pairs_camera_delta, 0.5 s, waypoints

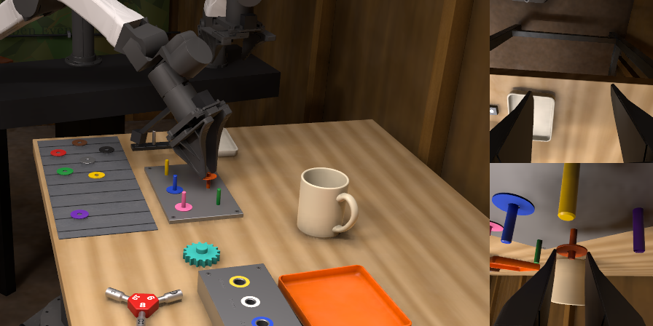R -70 12 1464, 55 83 -7, 55 -30 78, 28. L -37 -229 1747, -6 91 42, 88 -15 45, 75. Camera 1493, 7 -90 -42

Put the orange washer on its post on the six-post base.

R: position x=-1 y=+18 z=+8 rotation rx=+0.7 ry=-0.2 rz=-0.7 grip=-3 | L: position x=+0 y=+0 z=+0 rotation rx=+0.0 ry=+0.0 rz=-0.1
